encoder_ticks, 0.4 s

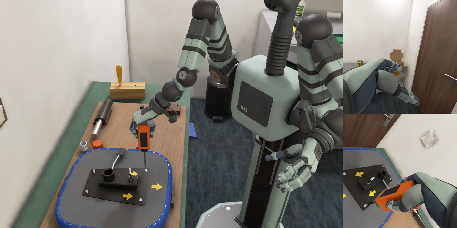R joints 156 -2 22 125 37 -2 37, 481 -192 257, 4 -5 -100, 87 -49 6, 36, tips 14 8 105, 17 57 105, 3 56 105, -11 56 102. L joints 170 -18 -66 144 -69 18 31, 434 311 469, 75 -47 -47, -61 -76 -23, 81, tips 13 10 103, 18 -89 104, 3 -89 105, -11 -90 102. Torso joints 761. Base. Camera 944 594 992, -49 -65 -58, -81 59 2
3828,2030,2296,3473,2466,2031,2464,36,14,8,105,17,57,105,3,56,105,-11,56,102,3982,1845,1296,3685,1263,2257,2398,81,13,10,103,18,-89,104,3,-89,105,-11,-90,102,761,0,0,2048

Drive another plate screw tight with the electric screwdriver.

3849,2011,2323,3385,2452,1950,2388,21,12,39,98,17,37,99,4,44,100,-10,51,102,3981,1847,1296,3685,1263,2258,2397,81,13,10,103,18,-89,104,3,-89,105,-11,-90,102,761,0,0,2048
